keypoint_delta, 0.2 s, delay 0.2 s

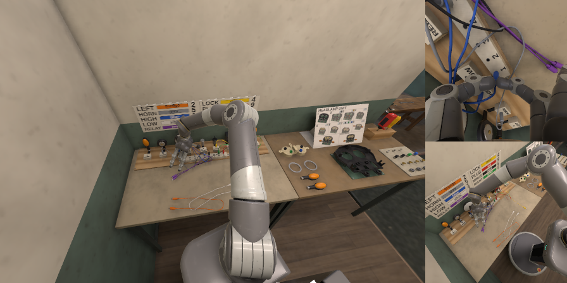R -187 820 687, -12 99 6, -40 0 -92, 0, tips 0 -13 159, 30 119 162, 0 10 161, -30 122 159. Base. Camera 889, 0 71 71, 100 0 0

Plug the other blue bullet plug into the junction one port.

R500506498t500516489i500490507m500474482r500488510 B500500500
